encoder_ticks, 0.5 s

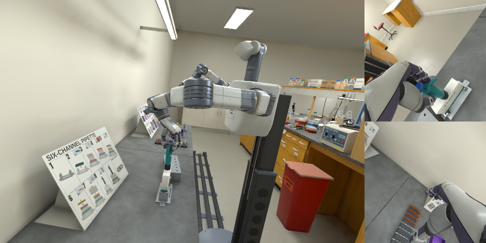R joints 83 103 -51 129 -86 81 -151, 376 -409 462, 0 0 -100, 100 0 0, 96, tips 15 -12 123, 21 106 124, 4 106 125, -13 107 122, -28 104 102. L joints 94 33 -107 95 114 -105 -144, 444 185 247, 0 -2 -100, 90 -43 1, 29, tips 18 -24 124, 25 -69 126, 6 -68 125, -11 -43 56, -22 -42 51. Torso joints 805. Base. Camera 434 1026 565, -4 -98 -22, -99 2 12
2992,3216,1462,3515,1067,2967,331,96,15,-12,123,21,106,124,4,106,125,-13,107,122,-28,104,102,3123,2421,834,3133,3348,856,411,29,18,-24,124,25,-69,126,6,-68,125,-11,-43,56,-22,-42,51,805,0,0,2048

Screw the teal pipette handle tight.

2991,3213,1464,3517,1065,2969,335,96,15,-12,123,21,106,124,4,106,125,-13,107,122,-28,104,102,3224,2479,812,3145,3429,819,416,47,15,-16,124,24,-78,126,6,-78,125,-9,-40,64,-21,-38,57,805,0,0,2048
